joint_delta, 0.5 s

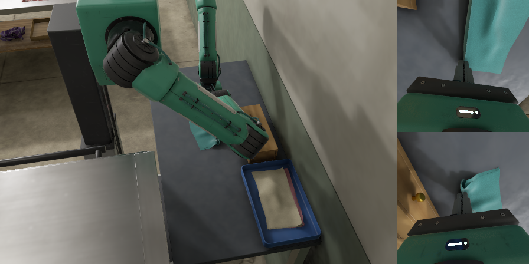R joints 51 13 -113 93 -134 66 3, 350 11 879, 1 0 -100, -100 -8 -1, 2. L joints 55 38 -122 107 38 -56 9, 328 193 876, 1 1 -100, -100 -7 -1, 2. Torso joints 942. Base. Camera 167 -1048 2126, 6 66 -75, 100 -10 0

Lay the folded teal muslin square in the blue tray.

R503503501511500506504502 L503504501511499493503498 B500500500
